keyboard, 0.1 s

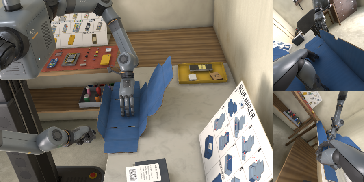R -277 870 936, 38 92 10, 35 -25 90, 0, tips 35 77 94, 30 110 121, 6 40 65, -13 37 59. L -134 869 1183, -1 100 -3, 2 3 100, 96, tips 18 9 122, 29 -106 123, 6 -107 124, -18 -107 121. Base. Camera 1686, -5 55 83, 100 10 0

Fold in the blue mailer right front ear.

R> d13 r4 s1 q1 j1 L> x12
